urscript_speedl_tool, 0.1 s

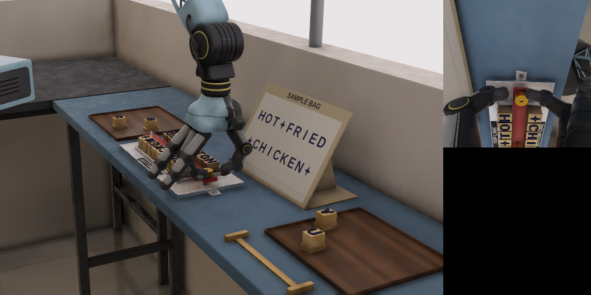R -15 500 1274, -2 100 -1, -89 -2 -46, 28, tips 0 -27 157, 30 122 159, 0 25 160, -30 125 157. Camera 535, 0 33 95, 100 0 0

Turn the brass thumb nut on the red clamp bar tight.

speedl(in_tool([-0.068, 0.031, 0.009, 0.00, 0.00, 0.00]), a=5)
rq_move(226)
set_thumb([0.000, 0.000, 0.000])
set_index([0.000, 0.000, 0.000])
set_middle([0.000, 0.000, 0.000])
set_ring([0.000, 0.000, 0.000])
